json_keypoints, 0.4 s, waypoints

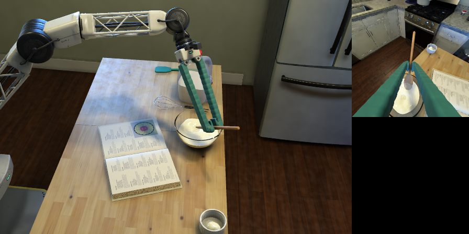R 1179 19 173, 41 -49 -77, -80 -60 -5, 9. Camera 1120 -1105 1128, -6 77 -64, 99 10 3
{"arm": {"points": [1129.7, 78.7, 265.1, 1190.7, 28.0, 173.9, 1167.7, 10.8, 172.6]}}

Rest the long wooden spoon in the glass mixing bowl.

{"arm": {"points": [1124.3, 120.4, 230.0, 1171.3, 73.4, 129.6, 1154.9, 61.9, 129.4]}}
